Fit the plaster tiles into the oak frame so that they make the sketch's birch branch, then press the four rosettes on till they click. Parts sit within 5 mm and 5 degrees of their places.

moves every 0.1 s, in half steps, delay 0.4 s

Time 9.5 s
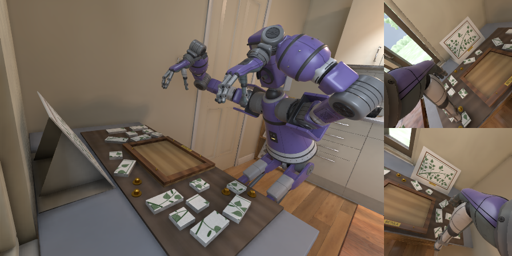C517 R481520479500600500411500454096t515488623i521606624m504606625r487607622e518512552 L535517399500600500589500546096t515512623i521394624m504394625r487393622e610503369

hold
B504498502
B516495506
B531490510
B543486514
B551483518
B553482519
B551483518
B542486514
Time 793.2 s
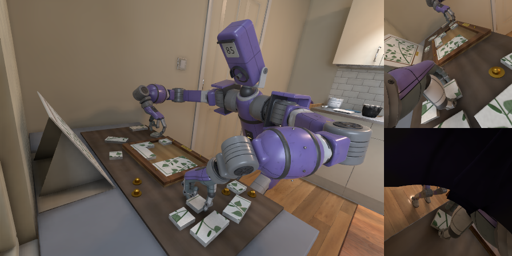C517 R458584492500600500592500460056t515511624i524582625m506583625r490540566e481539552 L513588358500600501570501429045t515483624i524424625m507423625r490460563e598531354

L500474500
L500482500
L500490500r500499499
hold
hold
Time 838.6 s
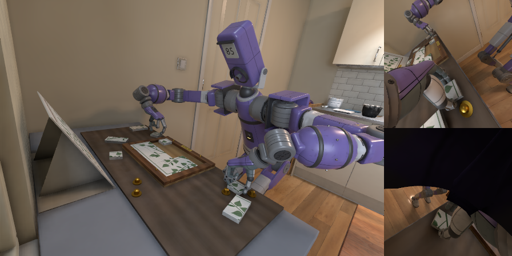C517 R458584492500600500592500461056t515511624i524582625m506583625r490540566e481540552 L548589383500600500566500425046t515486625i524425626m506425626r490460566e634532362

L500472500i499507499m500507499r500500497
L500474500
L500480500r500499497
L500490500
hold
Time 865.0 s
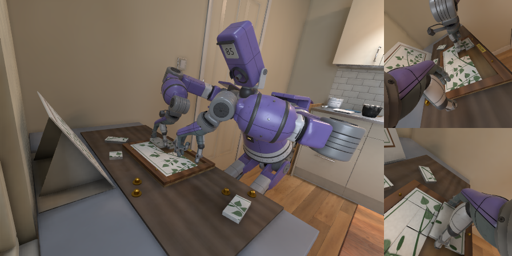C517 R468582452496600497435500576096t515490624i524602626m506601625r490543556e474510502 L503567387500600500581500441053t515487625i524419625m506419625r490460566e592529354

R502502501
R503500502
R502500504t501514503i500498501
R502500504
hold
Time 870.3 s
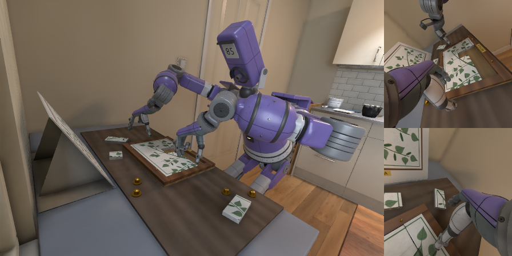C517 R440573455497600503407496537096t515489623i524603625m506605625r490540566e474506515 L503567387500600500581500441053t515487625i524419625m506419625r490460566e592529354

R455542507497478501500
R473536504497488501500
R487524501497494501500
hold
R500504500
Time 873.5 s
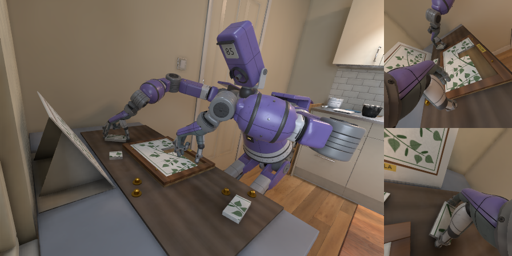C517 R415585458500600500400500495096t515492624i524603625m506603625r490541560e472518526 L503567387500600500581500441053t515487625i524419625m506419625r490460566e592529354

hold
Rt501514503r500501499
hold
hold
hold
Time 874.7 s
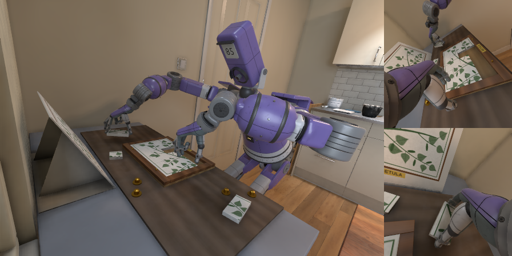C517 R419577456500600500401500485096t515492624i524603625m506602625r490543556e473516528 L503567387500600500581500441053t515487625i524419625m506419625r490460566e592529354

R615500457496424495500e505500518
R612498458495424497500e501504506
R611500459493424496500e498508496
R612500458493424496500e494508487
R612500458493424496500e489512472
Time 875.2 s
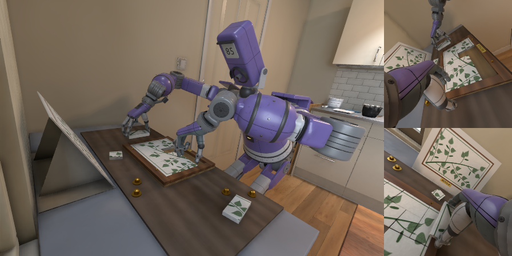C517 R446573446503600499429502430096t515492624i524603625m506602625r490543556e476514537 L503567387500600500581500441053t515487625i524419625m506419625r490460566e592528354

R612502458493424496500e487514465
R612502458493424496500e485514450
R608502457493428496500
R604504460492430497500
R591510465492438497500
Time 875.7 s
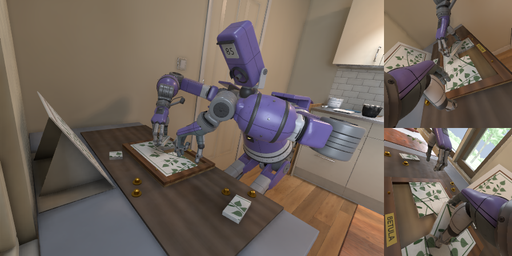C517 R476573435506600498492498400096t515492624i524603625m506602625r490543556e475516535 L503567387500600500581500441053t515487625i524419625m506419625r490460566e592529354

R575516472493450496500
R556520479495462497500
R537522486497474498500e497518467
R521516492498486499500
R510510495498494499500
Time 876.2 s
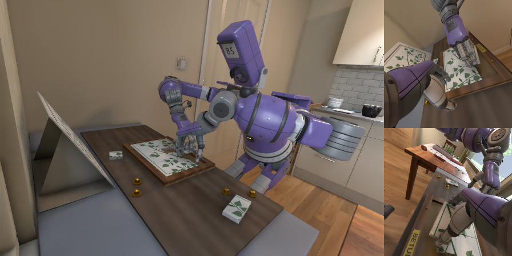C517 R505575424510599496554491416096t515492624i524603625m506602625r490543556e470523517 L503567387500600500581500441053t515487625i524419625m506419625r490460566e592528354

R504512498
R502516501500500500500
R500514500
R500504500
hold
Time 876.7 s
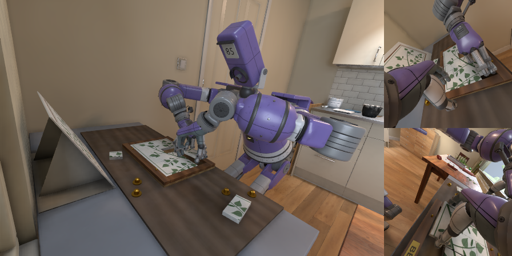C517 R511579422512599496565489425096t515492624i524603625m506602625r490543556e470526512 L503567387500600500581500441053t515487625i524419625m506419625r490460566e592529354

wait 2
R500500500
R500502500502498501500
R500504500
R500506500
R502510501t502513502m500494501
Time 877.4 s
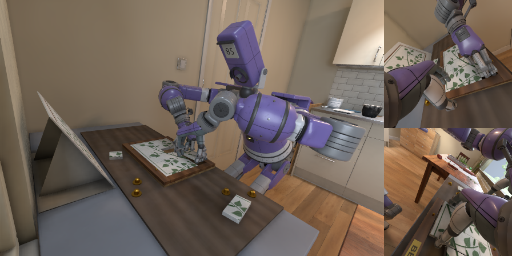C517 R511581422512599496565489425096t515492624i524603625m506602625r490543556e470527512 L503567387500600500581500441053t515487625i524419625m506419625r490460566e592529354

R502512501
R500514500
R500512500
R500508500
Rt499514503i500495502m500495501
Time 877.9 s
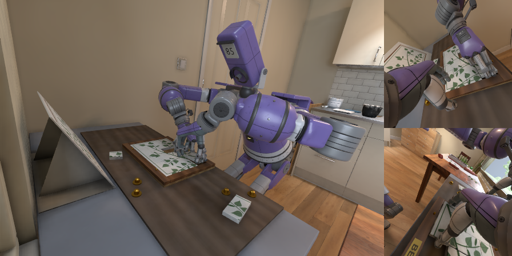C517 R511583422511599497566490425096t516492624i523603625m506602625r490543556e470528511 L503567387500600500581500441053t515487625i524419625m506419625r490460566e592529354

hold
hold
hold
R500496500
R500488500
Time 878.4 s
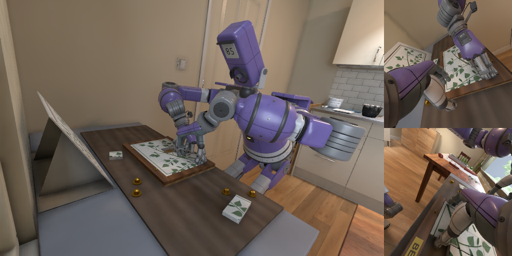C517 R511585422511599496566490425096t516492624i524603625m506602626r490543556e470529511 L503567387500600500581500441053t515487625i524419625m506419625r490460566e592529354

R501480498
R503480499
R502488501
hold
hold
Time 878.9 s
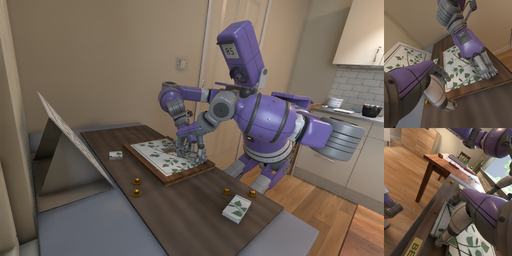C517 R511583422511599497566490425096t515492624i524604625m506603626r490543556e470529511 L503567387500600500581500441053t515487625i524419625m506419625r490460566e592529354

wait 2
R498500499497502505500
R500500500491502511500e501484510
R501504503
R501506503
R500510500
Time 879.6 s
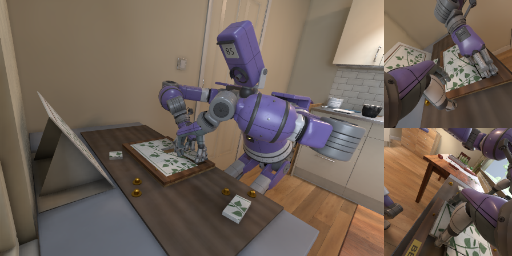C517 R511581422511599497566490425096t515492624i524604625m506603626r490543556e470528511 L503567387500600500581500441053t515487625i524419625m506419625r490460566e592529354

R501510498
R500514500
R500514500
hold
R500502500
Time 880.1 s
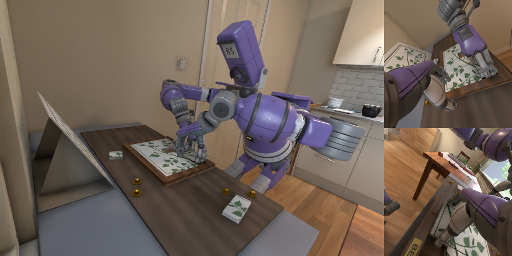C517 R511582422506600493565490425096t515492624i524604625m506603626r490543556e470526513 L503567387500600500581500441053t515487625i524419625m506419625r490460566e592528354

hold
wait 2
R500504500501500503500
Rt500509502i499495502m500495501
R500506500t500503501i500498501m500498501
Rt500499500i500501500m500501500
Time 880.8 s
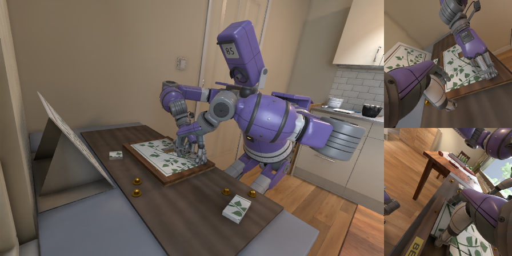C517 R511585422507599492565490425096t515492624i524604625m506603626r490543556e470528512 L503567387500600500581500441053t515487625i524419625m506419625r490460566e592528354

hold
Rt500499500i500502499m500502500
R503504495
R506504494
R505500496i500503499
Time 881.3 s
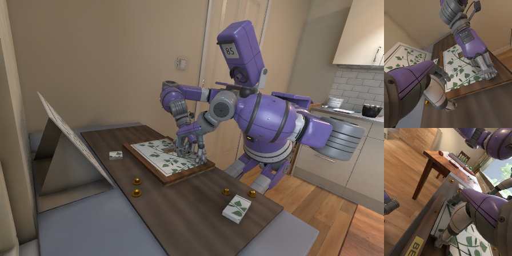C517 R511585422506599492566490425096t515490624i524604625m506604625r490543556e470528513 L503567387500600500581500441053t515487625i524419625m506419625r490460566e592528354

R500494500m499501501
R499480502
R496466502t500501500
R490460512500502500500t500499500m500499500r500499503e502476520
R478462524500506500500i500501500m501500499r500498506e503476533
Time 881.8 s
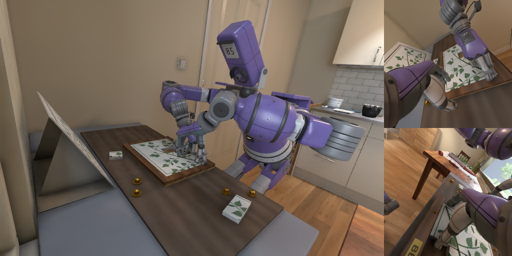C517 R511585422506600492566490425096t515489623i523603625m506605626r490543556e470528512 L503567387500600500581500441053t515487625i524419625m506419625r490460566e592528354

R460468544502510501500r500497507e505482555
R444476562504514500500r500498506e508492576
R432486577504516500500e515502592
R421494587504518500500r500500502e522510604
R416494591504520500500e529508597
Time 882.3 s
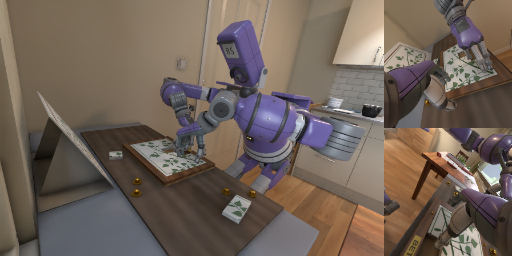C517 R508576426505600492563491423096t515489623i524605625m506605626r490541560e470523516 L503567387500600500581500441053t515487625i524419625m506419625r490460566e592528354

R416490591504520500500r500500501e535506591
R416482591504520500500e537504583
R415480593506520502500e538506571
R415478593506520502500e535504560
R417476589503520502500e534502550
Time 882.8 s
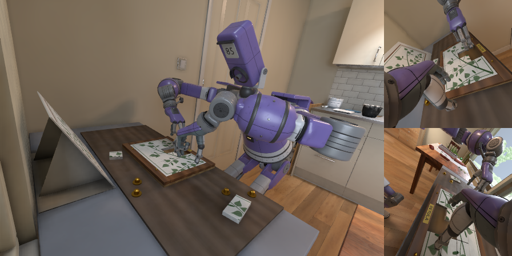C517 R487573448503600495550494413096t515489623i524605624m506605625r490540565e475524541 L503567387500600500581500441053t515487625i524419625m506419625r490460566e592528354

R420476589503518502500
R426478583505518503500
R434480570505516503500
R443484559503512502500
R458488544502510501500
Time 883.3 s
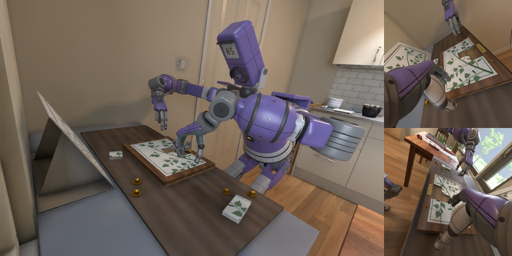C517 R465567473502600497533497406096t515489623i524605624m506605625r490540566e486525560 L503567387500600500581500441053t515487625i524419625m506419625r490460566e592528354

R472492529503508499500
R482494517
R491498506
hold
R499500502
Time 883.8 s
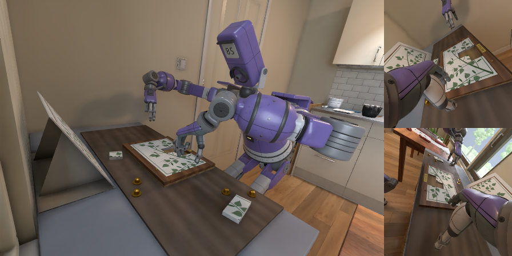C517 R450563489500600499521499402096t515489623i524605624m506605625r490540566e490526566 L503567387500600500581500441053t515487625i524419625m506419625r490460566e592528354

hold
R500500500
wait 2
L486504508500494500500t500502500i500498500m500498500
L467508515500488500500
L444512524500478500500i500499500
L423516532500468500500
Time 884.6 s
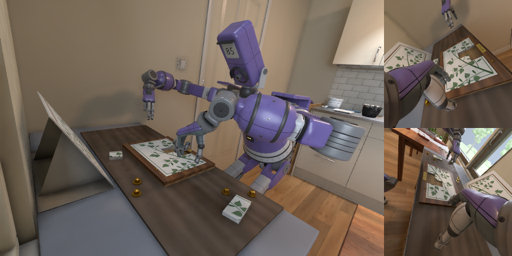C517 R448562491500600500520500402096t515489623i524605624m506605625r490540566e490526566 L503567387500600500581500441053t515487625i524419625m506419625r490460566e592528354

L402522542500460500500
L391524549499456502500
L381518552499454502500e390488546
L378508553499452502500e386484560
L382500551499452502500e390484572
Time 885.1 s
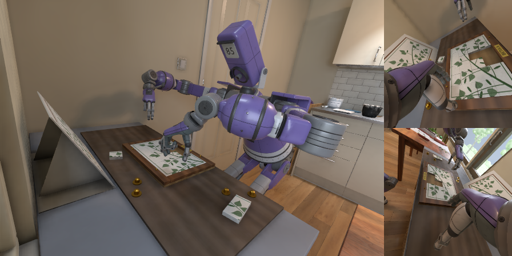C517 R448562491500600500520500402096t515489623i524605624m506605625r490540566e490526566 L487571394501600500592499461056t515489625i524418625m506418625r490460566e577528357

L385500550498452503500e393488586
L388500549498454503500e400494597
L391504549499456502500e402502613
L406514540499462502500e419506612
L421526535498468503500
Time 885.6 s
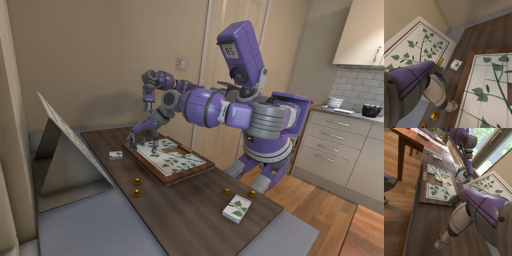C517 R448562491500600500520500402096t515489623i524605624m506605625r490540566e490526566 L458573406501600501600499499056t515489625i524418625m506418625r490460566e552526370

L442536524498476503500
L461542516499484502500
L479534508499490502500
L488524504
L494510501499498502500
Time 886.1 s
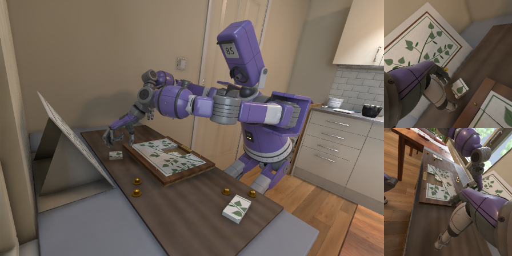C517 R448562491500600500520500402096t515489623i524605624m506605625r490540566e490526566 L432579418501600501594499535056t515489625i524418625m506417625r490460566e527528403

hold
L500500500
hold
hold
L500510500
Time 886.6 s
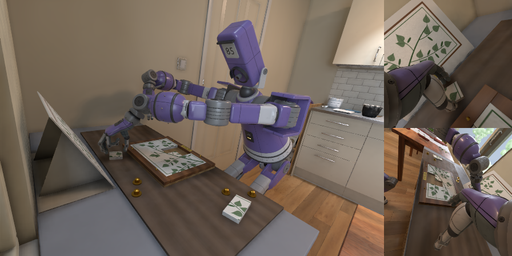C517 R448562491500600500520500402096t515489623i524605624m506605625r490540566e490526566 L429584419500600500592500539056t515489625i524418625m506417625r490460566e525532409

L498518499
L498520499
L499516502
L499512502
L500506500
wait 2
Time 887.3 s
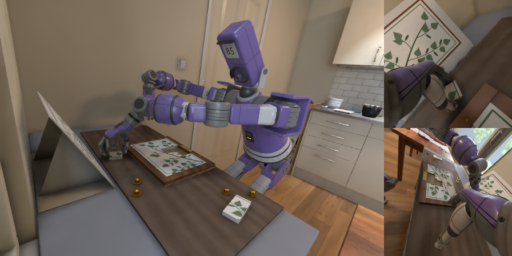C517 R448562491501600500520500402096t515489623i524605624m506605625r490540566e490526566 L429587418500600500592500539056t515489625i524418625m506417625r490460566e525533410

Lt500497500i500503500m500503500
Lt500492500i500508500m500508500
Lt500488500i500512500m500512500
Lt500489500i500512500m500512500
Lt500498500i500499500m500500499
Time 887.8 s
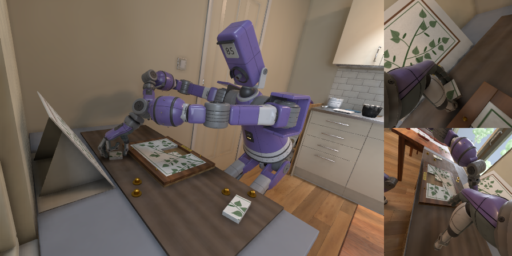C517 R448562491501600500520500402096t515489623i524605624m506605625r490540566e490526566 L429588419500600500592500539056t515489625i524418625m506418625r490460566e525534410

Lt501492498i499500499m500500498r500499498
Lt501486497i499502499m499502498r500500497
Lt501488498m499505499r500500497
Li500507499m500507499r500500497
L500494500r500500497
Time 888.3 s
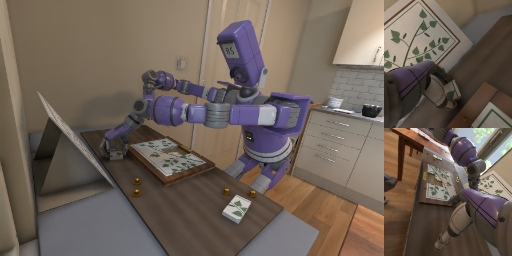C517 R448562491501600500520500402096t515489623i524605624m506605625r490540566e490526566 L429588419500600500592500539046t515486625i524424626m507424626r490460566e525534410

L500486500r500500497
L500476500t500489499r500499497
L500470500
L500472500r500499498
L500480500
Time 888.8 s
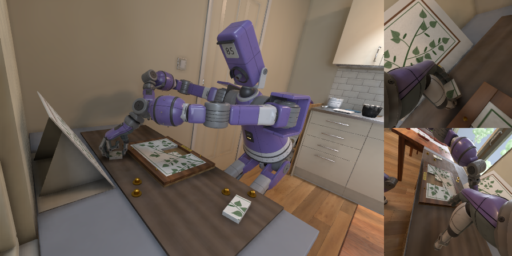C517 R448562491501600500520500402096t515489623i524605624m506605625r490540566e490526566 L429588419500600500592500539045t515483624i524424625m507424625r490460561e525534410

Lt501488498r500499498
hold
hold
hold
hold
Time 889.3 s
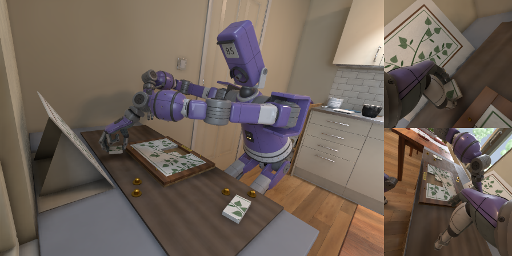C517 R448562491501600500520500402096t515489623i524605624m506605625r490540566e490526566 L429582419500600500592500539045t515484625i524424625m507424625r490458557e525531409

L516480505498508499500
L536462511498520499500e523470439
L562460514498532496500e538462415
L587470520497544493500
L609482527495556492500
L626492533495566490500
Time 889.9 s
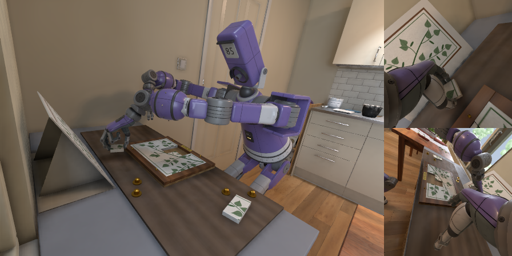C517 R448562491501600500520500402096t515489623i524605624m506605625r490540566e490526566 L431579420500600499594500535045t515484624i524424625m507424625r490458556e526530407

L634498536496570488500e564490422
L631500536497568486500
L626502533498566485500
L618504530499562483500
L605508529500556486500
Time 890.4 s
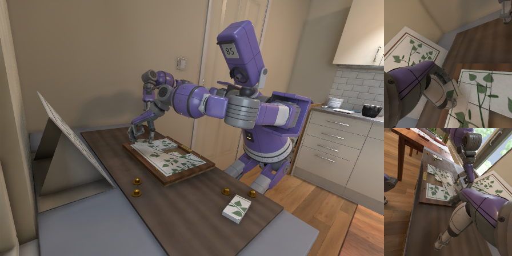C517 R448562491501600500520500402096t515489623i524605624m506605625r490540566e490526566 L462573427504600493598494481045t515484624i524424625m507424625r490458556e543523379

L585514523500546488500e525506480
L565520518502534489500
L546522513501524491500
L527520506500514496500
L512512503499506497500
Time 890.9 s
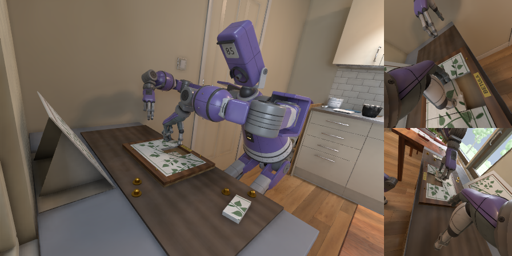C517 R448562491501600500520500402096t515489623i524605624m506605625r490540566e490526566 L489575434509599487577485438045t515484624i524424625m507424625r490458556e552524370

L506514502
L502518501
L500512500501500498500
hold
L500500500
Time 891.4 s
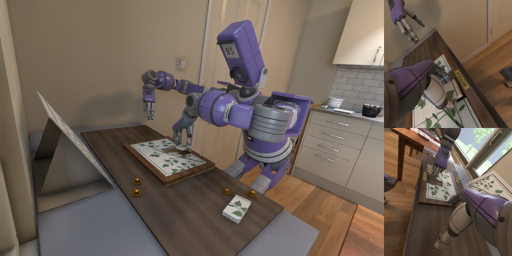C517 R448562491501600500520500402096t515489623i524605624m506605625r490540566e490526566 L498579437511598485565482426045t515484624i524424625m507424625r490458556e555527368

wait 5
L500504500
L502508501
L502510501
L500510500
L500514500
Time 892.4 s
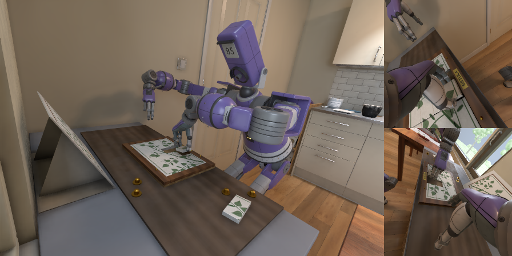C517 R448562491501600500520500402096t515489623i524605624m506605625r490540566e490526566 L498581437512598486565481426045t515484624i524424625m507424625r490458556e555528368

L500514500
L500508500
hold
hold
hold
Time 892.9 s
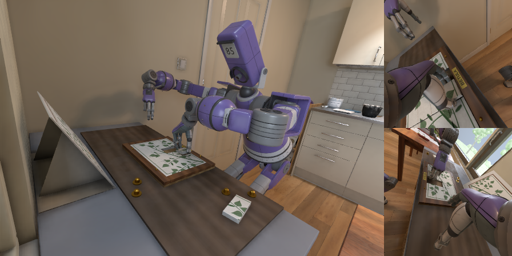C517 R448562491501600500520500402096t515489623i524605624m506605625r490540566e490526566 L498584437512598486565481426045t515484624i524424625m507424625r490458556e555530368

hold
L500502500499500502500
Lt502491499i499504500m500504499r500499500
Lt501497500i500501500m500502500r500499500
Lt500501500i500499500m500499500r500501500
Li500499500m500499500r500501500
Lt500502500i500498500m500498500
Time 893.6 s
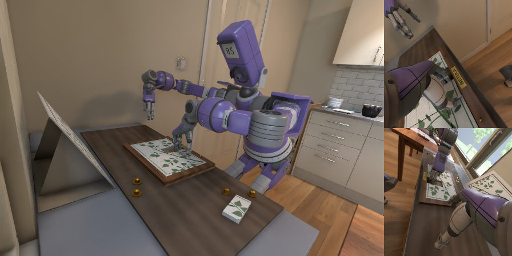C517 R448562491501600500520500402096t515489623i524605624m506605625r490540566e490526566 L498585437511598485565482426045t515484624i524424625m507424625r490458556e555531368

Lt500502500i500498500m500498500
Lt500503500i500498500m500498500
Li500498500
Lt500501500i500498500
L503500495i500498500
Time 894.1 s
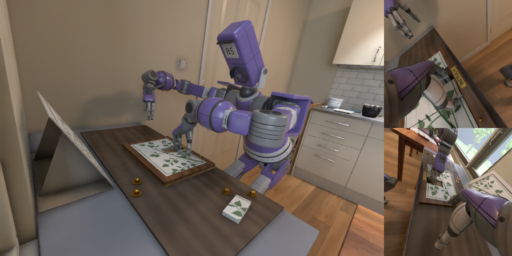C517 R448562491501600500520500402096t515489623i524605624m506605625r490540566e490526566 L498585437512598485565481426049t515486624i524422625m507422625r490458556e555531368

L505500492i500498500
L503496495
L500490500
L498474503
L500462500t500502500i500499500m500499500
L506462487500498500500t500501500m500498500r500501503
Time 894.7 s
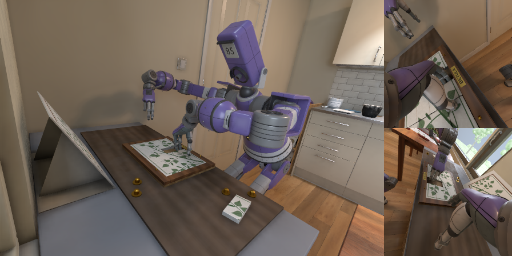C517 R448562491501600500520500402096t515489623i524605624m506605625r490540566e490526566 L499585436511598485565482426054t515488624i524419625m507420625r490458556e556531367

L516468472502496501500r500501505e532480480
L527474451502496504500r500500506e556482467
L541478429502496504500r500501506
L550484411505494503500r500501505
L556492398505492503500
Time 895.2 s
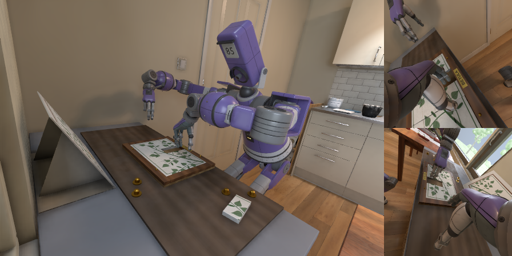C517 R448562491501600500520500402096t515489623i524605624m506605625r490540566e490526566 L499579435512598485565481427056t515489624i524418625m507419625r490458557e557527367

L559498393504492505500
L562500392504492505500m499500500e627510479
L561500394505492503500e622508490
L560500391505490503500e616508500
Re502494501 L559500393505492503500e606506508
